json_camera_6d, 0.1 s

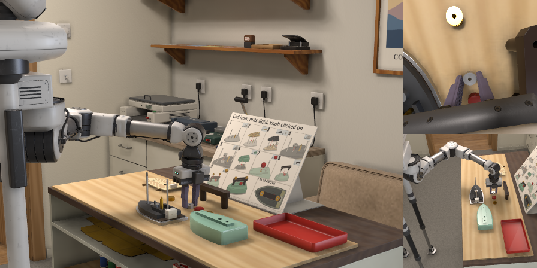R -37 218 1975, -6 97 25, 81 -10 59, 27. Base. Camera 580, 0 -99 -17
{"arm": {"position": [-0.037, 0.218, 1.975], "rotation": [-0.590, -0.234, 0.773, 0.805, -0.097, 0.585], "gripper": 0.027}, "base": [0.000, 0.000, 0.000]}

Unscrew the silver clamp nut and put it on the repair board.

{"arm": {"position": [-0.037, 0.219, 1.975], "rotation": [-0.591, -0.234, 0.772, 0.804, -0.097, 0.586], "gripper": 0.034}, "base": [0.000, 0.000, 0.000]}
